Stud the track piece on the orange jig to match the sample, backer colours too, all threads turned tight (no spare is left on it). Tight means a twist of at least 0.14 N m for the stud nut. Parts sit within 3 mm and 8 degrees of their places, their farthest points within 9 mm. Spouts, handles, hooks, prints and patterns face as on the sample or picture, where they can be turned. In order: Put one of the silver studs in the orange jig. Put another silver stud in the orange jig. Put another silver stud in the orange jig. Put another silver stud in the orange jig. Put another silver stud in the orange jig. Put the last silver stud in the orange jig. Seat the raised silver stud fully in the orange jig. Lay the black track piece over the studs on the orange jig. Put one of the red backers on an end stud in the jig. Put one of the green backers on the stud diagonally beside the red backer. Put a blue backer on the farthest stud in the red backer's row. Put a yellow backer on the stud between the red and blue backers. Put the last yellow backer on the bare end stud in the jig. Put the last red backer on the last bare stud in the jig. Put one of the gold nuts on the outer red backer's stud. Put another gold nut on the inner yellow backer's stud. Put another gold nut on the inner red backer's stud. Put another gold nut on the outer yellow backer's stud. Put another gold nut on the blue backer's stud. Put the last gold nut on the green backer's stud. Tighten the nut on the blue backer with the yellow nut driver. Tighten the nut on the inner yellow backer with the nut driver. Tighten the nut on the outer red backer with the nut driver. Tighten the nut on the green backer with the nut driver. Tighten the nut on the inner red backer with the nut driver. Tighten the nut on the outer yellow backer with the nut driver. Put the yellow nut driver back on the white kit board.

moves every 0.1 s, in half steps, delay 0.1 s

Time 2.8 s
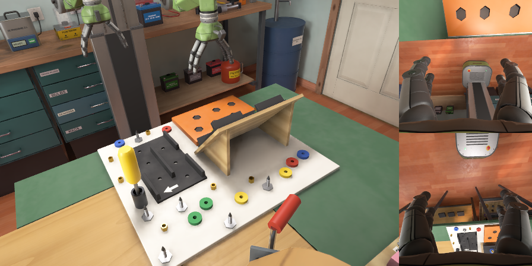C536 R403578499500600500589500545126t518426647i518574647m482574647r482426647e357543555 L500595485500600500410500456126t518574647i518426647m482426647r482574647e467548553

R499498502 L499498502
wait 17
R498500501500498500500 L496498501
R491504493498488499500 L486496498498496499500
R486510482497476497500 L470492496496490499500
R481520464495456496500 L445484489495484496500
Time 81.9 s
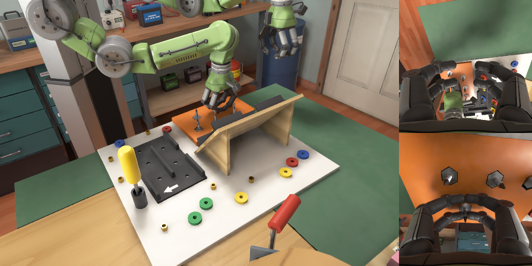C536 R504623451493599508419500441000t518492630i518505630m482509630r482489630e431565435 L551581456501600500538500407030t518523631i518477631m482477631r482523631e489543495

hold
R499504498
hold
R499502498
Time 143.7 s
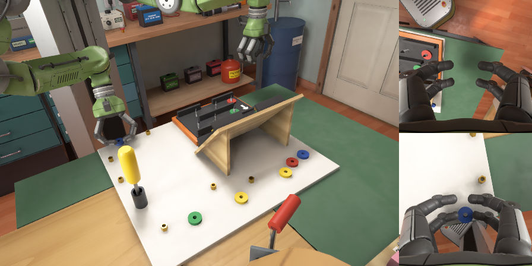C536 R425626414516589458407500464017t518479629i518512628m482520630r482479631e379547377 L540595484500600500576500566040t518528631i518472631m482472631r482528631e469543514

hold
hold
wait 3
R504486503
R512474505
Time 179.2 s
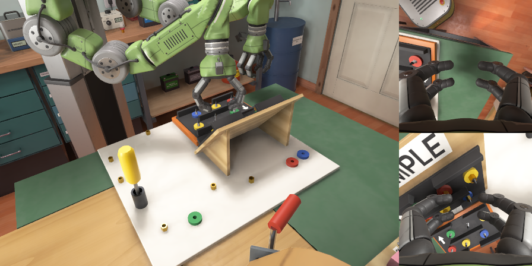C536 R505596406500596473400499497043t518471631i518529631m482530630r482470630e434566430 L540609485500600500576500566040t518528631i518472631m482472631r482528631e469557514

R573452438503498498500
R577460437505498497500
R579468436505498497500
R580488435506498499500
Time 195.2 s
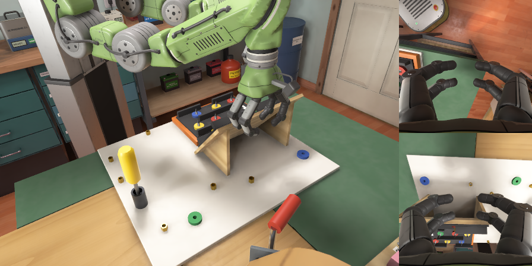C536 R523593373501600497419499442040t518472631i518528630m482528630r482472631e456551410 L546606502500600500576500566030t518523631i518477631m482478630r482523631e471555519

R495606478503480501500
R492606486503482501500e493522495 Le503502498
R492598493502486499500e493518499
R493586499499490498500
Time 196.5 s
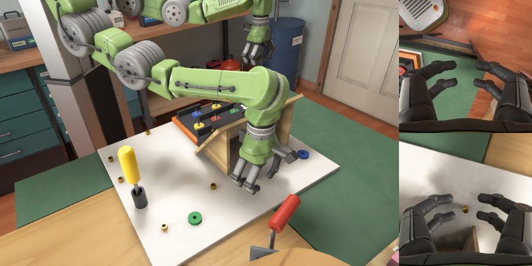C536 R522626368500600500430500429040t518472631i518528630m482528630r482472631e455561406 L546606503500600500576500566030t518523631i518477631m482478630r482523631e471556519

R498520501500506500500i500495500r500505500
R498512501i500495500m500495500r500505500
R498506501t500501500i500495500m500495500r500505500
Rt500502500i500495500r500505500
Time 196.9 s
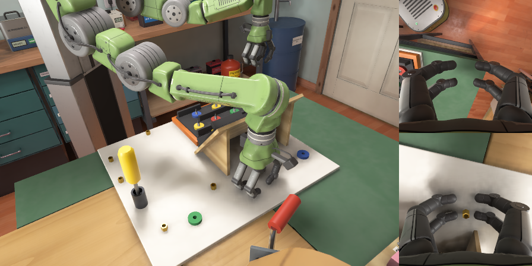C536 R522630367499600500427500431029t518478631i518523630m482523630r482478631e456562406 L546606502500600500576500566030t518523631i518477631m482478630r482523631e471556519

Rt500502500i500495500m500496500r500505500
Rt500503500i500495500m500496500r500505500
Rt500504500i500495500m500496500r500505500
R497500499t500504500i500495500m500496500r500505500
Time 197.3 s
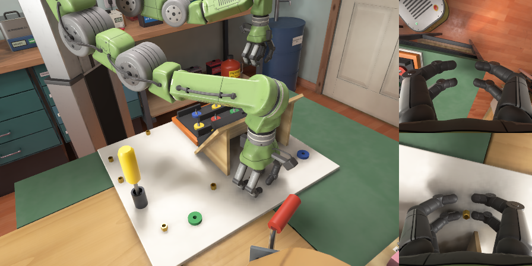C536 R523630368500600500428500431021t518480631i518517630m482517630r482483631e456562406 L546606503500600500575500566030t518523631i518477631m482478630r482523631e471556519

Rt500504500i500495500m500496500r500505500
Rt500504500i500495500m500496500r500505500
Rt500504500i500495500m500501500r500501500
Rt500504500i500495500m500501500
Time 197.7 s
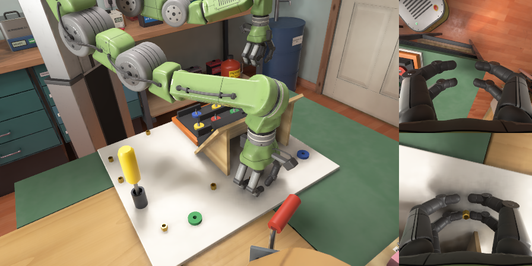C536 R523630367500600500427500431010t518485631i518511631m482514631r482488631e456562406 L546606503500600500575500566030t518523631i518477631m482478630r482523631e471556519

Rt500504500i500495500r500500499
Rt500504500i500496500
R498496501t500504500
R498490501t500504500
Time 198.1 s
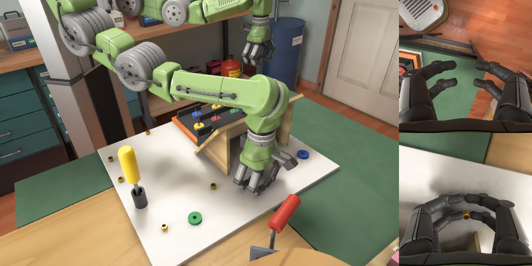C536 R523630367500600500427500431000t518489631i518506631m482515631r482487631e456562406 L546606503500600500576500566030t518523631i518477631m482478630r482523631e471556519

R498482501t500504500
R498478501t500504500
Rt500501499i500496498m500497499r500503499
R498494501t500502497i500493496m500493497r500506497
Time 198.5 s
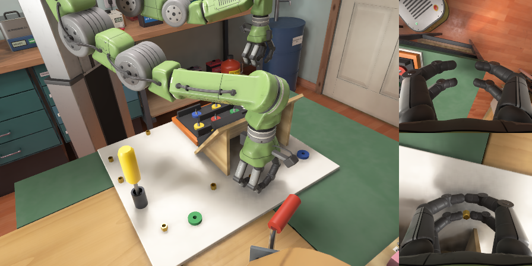C536 R522628367500600500427500431000t518493631i518506631m482515631r482487630e455561406 L546606502500600500576500566030t518523631i518477631m482478630r482523631e471556519

Rt500504496i500490494m500491496r500508496
Rt500504496m500492496
R498498501t500502498i500495497m500495498r500505498
Rt500500499i500498498m500499499r500502499
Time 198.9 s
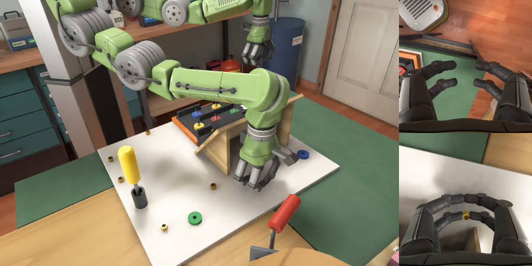C536 R522627367500600500427500431000t518493630i518504630m482513630r482488630e456561406 L546606503500600500576500566030t518523631i518477631m482478630r482523631e471556519

R498488501
R498474501i500499499m500498499
R502450503t500501499
R509424509500498500500
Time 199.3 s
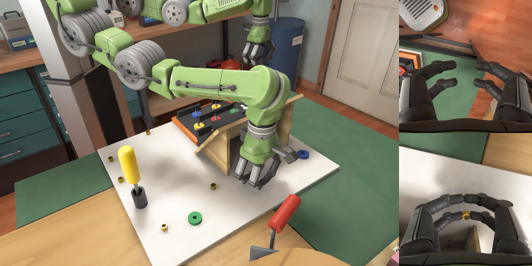C536 R523625367500600500427500431000t518491630i518504630m482514630r482488630e455561406 L546606502500600500576500566030t518523631i518477631m482478630r482523631e471556519

R517404514500496500500
R522396520500494500500
R526396529500494500500
R525400541500494500500i500498499
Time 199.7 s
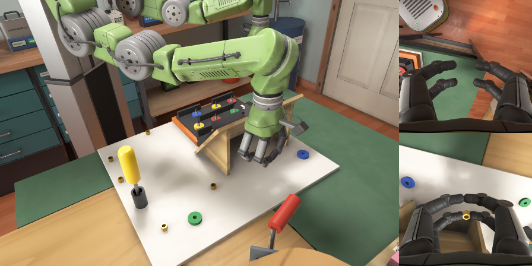C536 R526607370500600500429500429000t518491630i518504630m482514630r482488630e458554406 L546606502500600500576500566030t518523631i518477631m482478630r482523631e471556519

R519410558501492502500
R509426577501490502500
R500450594501490502500
R490480604500492500500
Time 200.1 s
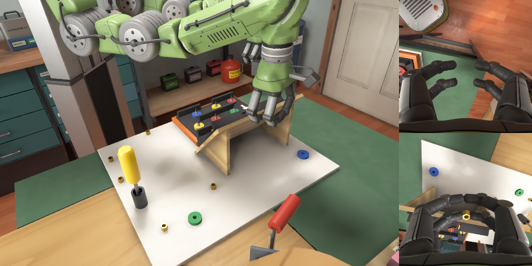C536 R530588381500600499433500425000t518491630i518504630m482514630r482488630e461544411 L546606502500600500576500566030t518523631i518477631m482478630r482523631e471556519

R485506609500492500500
R482524606501492502500
R481534605503492501500
R481538602503492501500
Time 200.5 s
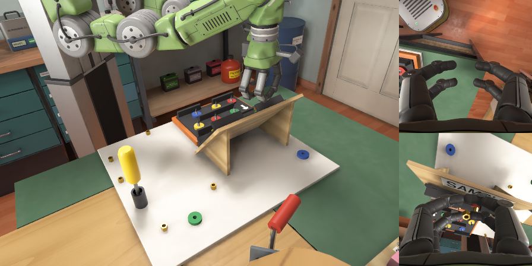C536 R528588404500600499438499421000t518491630i518504630m482514630r482488630e456547421 L546606503500600500576500566030t518523631i518477631m482478630r482523631e471556519

R481542602501492502500
R481542602501492502500
R482542604502492499500t500502500i500497499
R483540601502492499500
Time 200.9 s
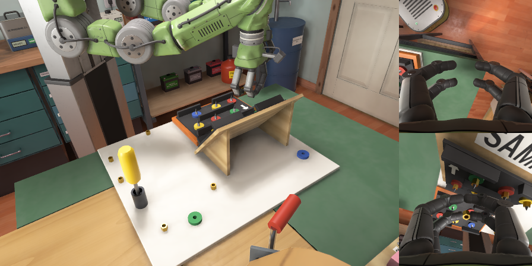C536 R525596425500600499443499418000t518491630i518504630m482514630r482488630e450554430 L546606503500600500576500566030t518523631i518477631m482478630r482523631e471556519

R483540601502492499500
R485540600500492500500t500502499
R485542593500492500500
R486544581502492499500t500501499
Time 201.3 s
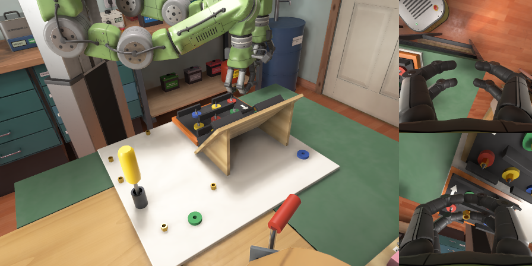C536 R522605447500600499448499415000t518491631i518504630m482514630r482488630e447561437 L546606503500600500576500566030t518523631i518477631m482478630r482523631e471556519

R489542559i500498498
R492534530
R497520511
R498510501i500498499
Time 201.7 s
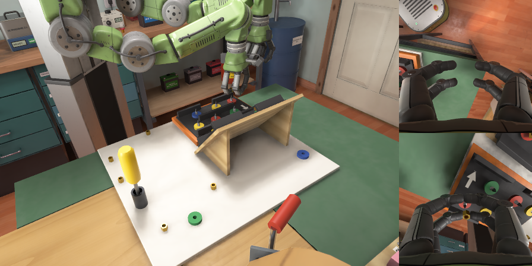C536 R520614460500600499451499413000t518491630i518504630m482514630r482488630e446565441 L546606503500600500576500566030t518523631i518477631m482478630r482523631e471556519

hold
R496500497
R497498499500498500500
R497498499
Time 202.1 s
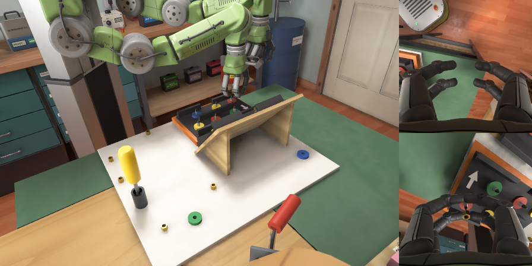C536 R520615460500600500451500413000t518491630i518504630m482514630r482488630e446566441 L546606503500600500576500566030t518523631i518477631m482478630r482523631e471556519

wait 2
Rt500502499i500497499
R497500499
R500506500
R500512500
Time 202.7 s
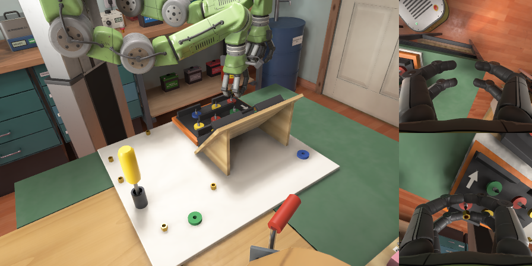C536 R520615460500600500451500413000t518491630i518504630m482514630r482488630e446566441 L546606503500600500576500566030t518523631i518477631m482478630r482523631e471556519

R500514500t500501499i500498498
R498514501
R499514498
R499512498i500498499
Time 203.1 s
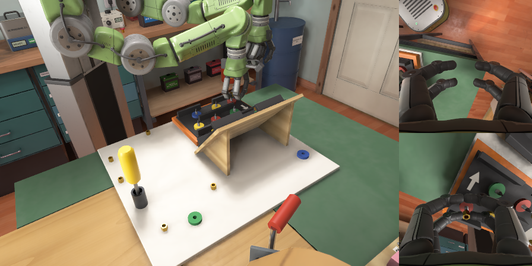C536 R520618460500600500451500413000t518491630i518504630m482514630r482488630e446567442 L546606503500600500576500566030t518523631i518477631m482478630r482523631e471556519

R497512499
R497510499
R497506499
hold
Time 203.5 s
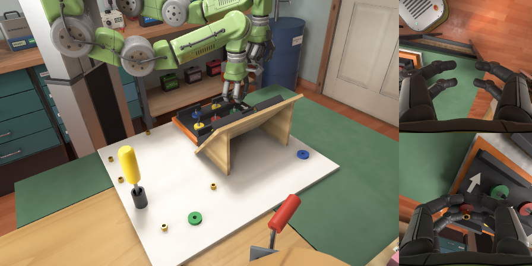C536 R520621460500600500452500413000t518491630i518504630m482514630r482488630e446568441 L546606503500600500576500566030t518523631i518477631m482478630r482523631e471556519

hold
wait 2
R499498498t500502499i500497499
hold
hold
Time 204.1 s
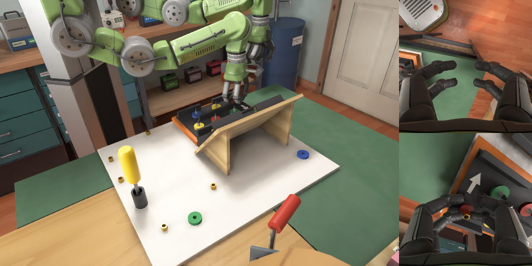C536 R520621460500600500451500413000t518491630i518504630m482514630r482488630e446568441 L546606503500600500576500566030t518523631i518477631m482478630r482523631e471556519

hold
Rt500500499i500500499m500498499r500501499
R499496498t500494500i500508500m500502500r500497500
Rt500489502i500515500m500505500r500493500
Rt500490501i500515500m500506500r500492500
R497498499i500510500
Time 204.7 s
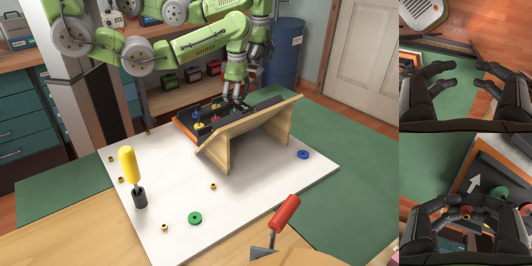C536 R520621460500600500451500413014t518484631i518513630m482517630r482484630e446568441 L546606503500600500576500566030t518523631i518477631m482478630r482523631e471556519

R497494499
R497482499i500502501
R496466497
R490454490501506502500
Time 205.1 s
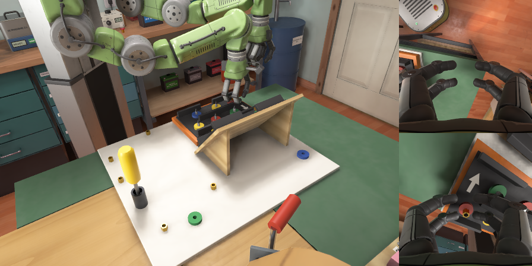C536 R520619460500600500451500413024t518480631i518520630m482520630r482480630e446567441 L546606503500600500576500566030t518523631i518477631m482478630r482523631e471556519

R478452478502514503500
R459462452504526507500
R441474427508538510500
R431484413511546512500
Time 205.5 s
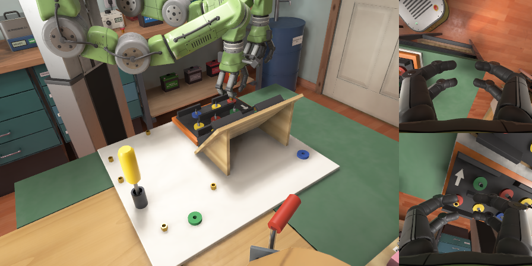C536 R515610453498600502440500420025t518480631i518521631m482520630r482479630e443565439 L546606503500600500576500566030t518523631i518477631m482478630r482523631e471556519

R429488407512550514500
R431490406513550516500
R431490406515548515500
R431490406518548511500
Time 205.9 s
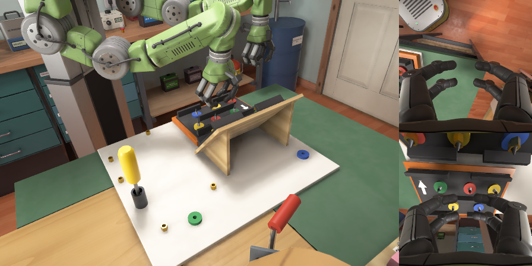C536 R500607434492599514416501446025t518480631i518521631m482520630r482479630e432564431 L546606503500600500576500566030t518523631i518477631m482478630r482523631e472556519

R429490407518546511500
R429490407517546509500
R430492404517546506500
R434498402516548505500
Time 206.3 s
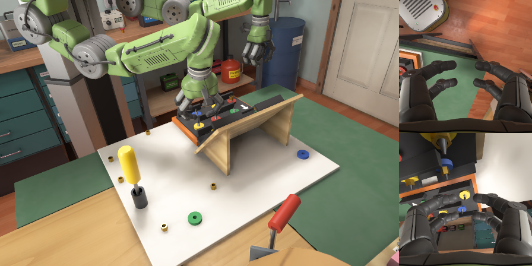C536 R486605415494595530403501477025t518480631i518521631m482520630r482479630e422561427 L546606503500600500576500566030t518523631i518477631m482478630r482523631e472556519

R442506400514548504500e485480485 Le502502499
R456516396508550502500 Le502492499
R473524394505552502500
R501532399503552501500
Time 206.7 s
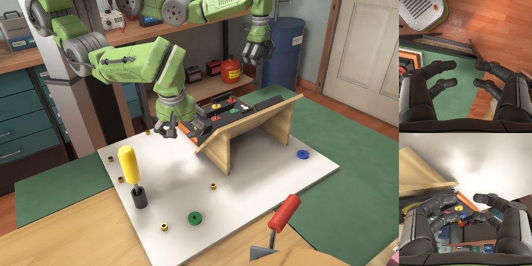C536 R476606394505592539401500512025t518480631i518521631m482520630r482479630e419558424 L546606503500600500575500566030t518523631i518477631m482478630r482523631e472555519

R530538406500552500500
R560540423500550500500
R579540440500544500500
R581540460497536499500
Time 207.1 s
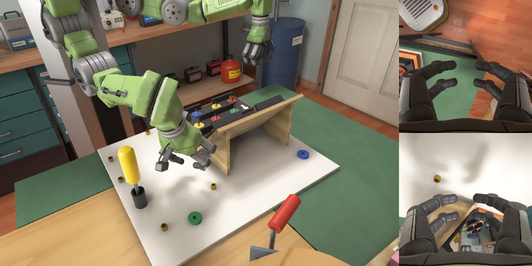C536 R485614376518591537411499546025t518480631i518521631m482520630r482479630e425568414 L546606502500600500576500566030t518523631i518477631m482478630r482523631e471555519

R570540474497528499500
R543534487
R519528494498508497500
R504518500
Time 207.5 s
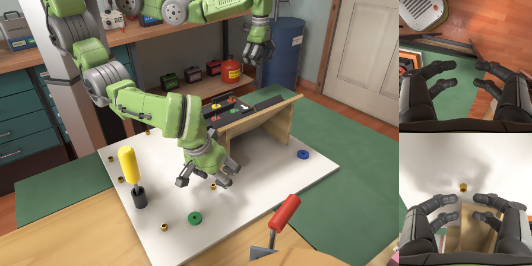C536 R497622371523591533420499560025t518480631i518521631m482520630r482479630e432572408 L546606502500600500576500566030t518523631i518477631m482478630r482523631e471555519

R500508500
hold
hold
hold
hold
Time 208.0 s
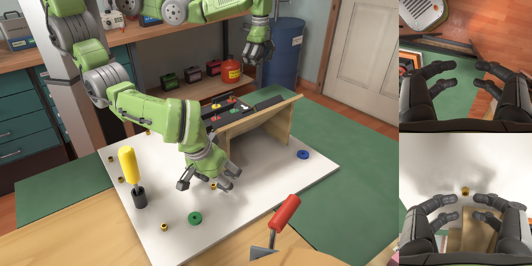C536 R498624370525591533421500561025t518480631i518521631m482520630r482479630e431573408 L546606502500600500576500566030t518523631i518477631m482478630r482523631e471555519

hold
R497498504
hold
R499498503
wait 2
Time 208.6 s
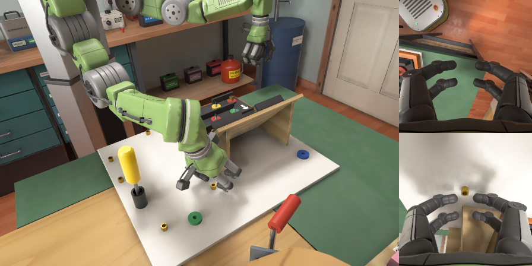C536 R498624371525591532421500561025t518480631i518521631m482520630r482479630e431574408 L546606502500600500576500566030t518523631i518477631m482478630r482523631e471555519

R500510500500508500500t500503500i500497500m500497500r500502500
R503518501500514500500t500506500i500495500m500495500r500505500e496516505
R501518502500510500500i500495500
R498512501i500495500m500495500r500505500
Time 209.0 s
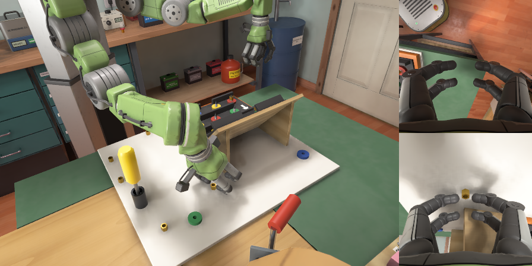C536 R499627371527591531424500565018t518484631i518518631m482517630r482482630e431575409 L546606502500600500575500566030t518523631i518477631m482478630r482523631e471555519

R498504501t500502500i500495500m500495500r500505500
R498502501t500502500i500495500m500495500r500505500
Rt500503500i500495500m500495500r500505500
Rt500499500i500499500m500495500r500505500
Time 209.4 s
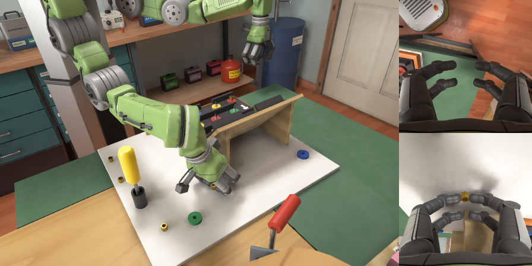C536 R498628371527591531425500566011t518486631i518513631m482512630r482488630e430576409 L546606503500600500575500566030t518523631i518477631m482478630r482523631e471555519

Rm500495500r500505500
Ri500500499m500495500r500505500
R498496501500500500500m500496500r500505500
R498490501t500502499i500496498m500498498r500502498
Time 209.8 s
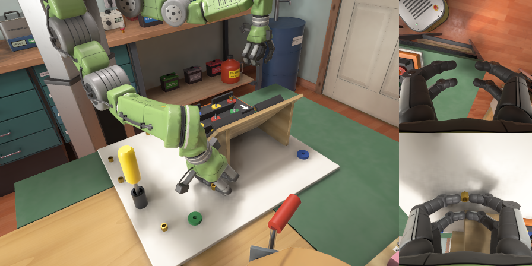C536 R498628371527591531425500566011t518486630i518513630m482507631r482493631e431576409 L546606503500600500576500566030t518523631i518477631m482478630r482523631e471555519

R498484501t500505498i500493497m500495496r500504496
R498480501m500496496
R498486501t500502499i500497499m500498499r500502499
hold
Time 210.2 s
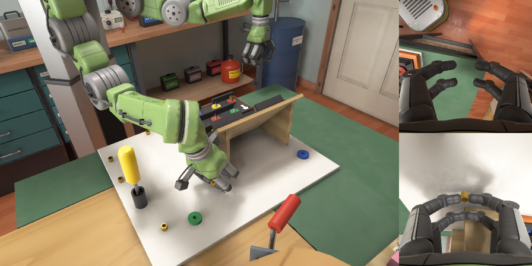C536 R499625371527591531425500566009t518487630i518512630m482506629r482494629e431575409 L546606502500600500576500566030t518523631i518477631m482478630r482523631e471555519

hold
hold
R495484503
R485470506500496500500
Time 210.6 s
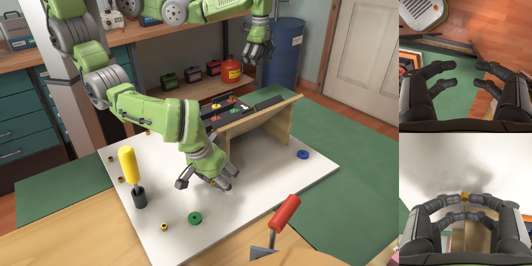C536 R498625371527591531425500566010t518486630i518512630m482506630r482493630e431575409 L546606502500600500576500566030t518523631i518477631m482478630r482523631e471555519

R462458514500488500500
R440452524500482500500
R427450538500474500500t500503499i500496498m500497498r500503498
R427450550500468500500t500504498i500495497m500496497r500504497
